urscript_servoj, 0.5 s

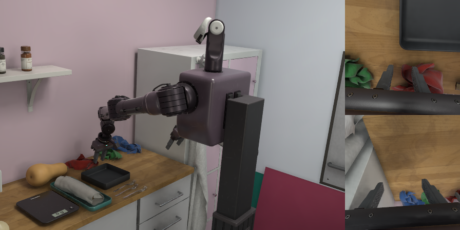R joints -24 -5 -8 132 40 -75 -39, 409 -225 1003, 50 0 -87, 0 100 -1, 80. L joints 72 2 -97 35 -55 -14 121, 669 65 920, 31 0 -95, 0 100 0, 38. Torso joints 882. Base. Camera -764 1255 1708, 60 -75 -27, -77 -64 6
servoj([-0.4208, -0.0868, -0.1442, 2.3035, 0.7023, -1.3024, -0.6733]) # right
rq_move(70) # right
servoj([1.2579, 0.0341, -1.6980, 0.6055, -0.9683, -0.2389, 2.1121]) # left
rq_move(168) # left
set_torso([0.882])
set_base([0.000, 0.000, 0.0000])

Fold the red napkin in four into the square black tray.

servoj([1.2150, -0.0789, -1.7178, 0.3781, -0.9152, -0.1735, 2.0223]) # left
rq_move(207) # left
set_base([0.000, 0.000, 0.0001])
